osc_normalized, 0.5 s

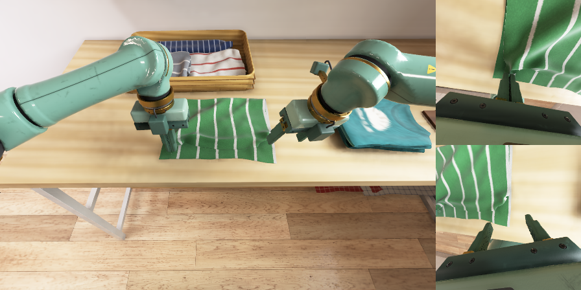R 494 -158 849, 20 24 -95, 24 -95 -19, 70. L 498 114 810, -15 -5 -99, 1 -100 5, 2. Base. Head 0 54. Camera 196 0 1236, 58 0 -81, 0 -100 0

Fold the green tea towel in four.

[0.189, 0.092, -0.059, -0.230, 0.172, -0.180, 0.18, 0.000, 0.000, 0.000, 0.000, 0.000, 0.000, 1.00, 0.000, 0.000, 0.000, 0.000, 0.000]
